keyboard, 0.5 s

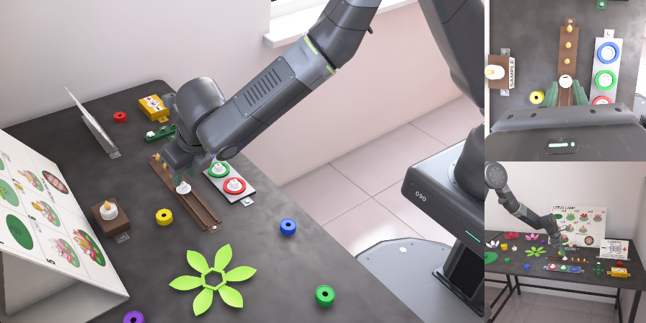R -120 611 667, -25 93 26, 73 0 69, 29. Camera 668, 0 65 76, 100 0 0

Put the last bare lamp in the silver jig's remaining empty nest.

> a5 f25 w5
